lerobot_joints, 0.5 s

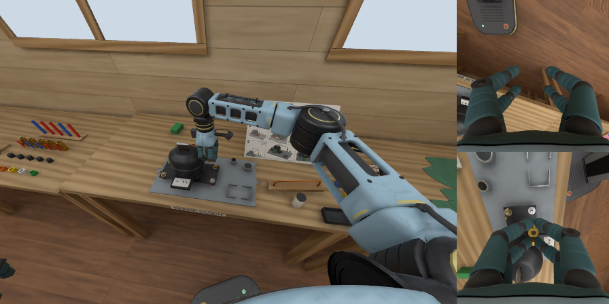R joints 89 18 -89 72 91 -93 -98, 531 -66 188, -6 -1 -100, -88 46 5, 0, tips 19 -5 131, 19 9 130, -19 7 131, -19 -7 131. L joints 71 118 -62 137 104 -92 -69, 269 408 251, 0 0 -100, 0 100 0, 40, tips 18 28 131, 19 -28 131, -19 -28 131, -19 28 131. Torso joints 772. Base. Camera 131 -22 623, 67 -20 -72, -28 -96 0
{"right_j1.pos": 89.4, "right_j2.pos": 17.9, "right_j3.pos": -89.2, "right_j4.pos": 71.9, "right_j5.pos": 91.5, "right_j6.pos": -92.9, "right_j7.pos": -98.3, "right_grip.pos": 0, "right_thumb_x.pos": 18.6, "right_thumb_y.pos": -4.9, "right_thumb_z.pos": 130.5, "right_index_x.pos": 18.6, "right_index_y.pos": 9.0, "right_index_z.pos": 130.5, "right_middle_x.pos": -18.6, "right_middle_y.pos": 7.3, "right_middle_z.pos": 130.6, "right_ring_x.pos": -18.6, "right_ring_y.pos": -6.8, "right_ring_z.pos": 130.5, "left_j1.pos": 71.5, "left_j2.pos": 118.2, "left_j3.pos": -61.9, "left_j4.pos": 136.6, "left_j5.pos": 104.5, "left_j6.pos": -91.6, "left_j7.pos": -69.0, "left_grip.pos": 36, "left_thumb_x.pos": 18.4, "left_thumb_y.pos": 28.2, "left_thumb_z.pos": 130.8, "left_index_x.pos": 18.6, "left_index_y.pos": -27.9, "left_index_z.pos": 131.0, "left_middle_x.pos": -18.6, "left_middle_y.pos": -28.0, "left_middle_z.pos": 130.9, "left_ring_x.pos": -18.6, "left_ring_y.pos": 27.7, "left_ring_z.pos": 131.1, "t1.pos": 771.7, "forward.pos": 0.0, "left.pos": 0.0, "turn_left.pos": 0.0}

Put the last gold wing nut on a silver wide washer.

{"right_j1.pos": 86.5, "right_j2.pos": 17.6, "right_j3.pos": -90.4, "right_j4.pos": 71.5, "right_j5.pos": 89.5, "right_j6.pos": -90.1, "right_j7.pos": -98.5, "right_grip.pos": 0, "right_thumb_x.pos": 18.5, "right_thumb_y.pos": 9.1, "right_thumb_z.pos": 122.8, "right_index_x.pos": 18.6, "right_index_y.pos": -13.0, "right_index_z.pos": 118.5, "right_middle_x.pos": -18.6, "right_middle_y.pos": -15.0, "right_middle_z.pos": 117.8, "right_ring_x.pos": -18.6, "right_ring_y.pos": 16.1, "right_ring_z.pos": 116.0, "left_j1.pos": 71.5, "left_j2.pos": 118.2, "left_j3.pos": -62.0, "left_j4.pos": 136.6, "left_j5.pos": 104.5, "left_j6.pos": -91.6, "left_j7.pos": -69.0, "left_grip.pos": 36, "left_thumb_x.pos": 18.4, "left_thumb_y.pos": 28.3, "left_thumb_z.pos": 130.8, "left_index_x.pos": 18.6, "left_index_y.pos": -28.2, "left_index_z.pos": 131.0, "left_middle_x.pos": -18.6, "left_middle_y.pos": -27.6, "left_middle_z.pos": 131.1, "left_ring_x.pos": -18.6, "left_ring_y.pos": 27.8, "left_ring_z.pos": 131.1, "t1.pos": 771.6, "forward.pos": 0.1, "left.pos": -0.1, "turn_left.pos": 0.0}
